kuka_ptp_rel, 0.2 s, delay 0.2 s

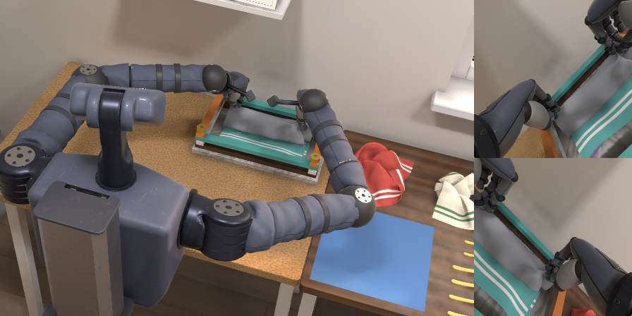R joints 73 51 -66 89 -123 57 -154, 682 -276 885, 20 0 -98, 96 22 20, 0, tips 15 32 123, 21 45 124, 5 43 124, -13 47 122, -28 49 110. L joints 91 4 -92 70 49 -63 62, 680 -89 886, 20 0 -98, -95 24 -19, 0, tips 14 -40 122, 21 -46 124, 2 -46 125, -13 -47 122, -28 -49 110. Torso joints 560. Base. Camera -839 -427 2144, 71 15 -69, 28 -96 8

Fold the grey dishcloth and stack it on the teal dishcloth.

R: PTP_REL {A1 -0.22, A2 -0.78, A3 0.17, A4 -1.58, A5 -1.33, A6 -2.27, A7 -0.27}
L: PTP_REL {A1 0.23, A2 -0.56, A3 -1.08, A4 -1.68, A5 -1.71, A6 2.06, A7 0.65}
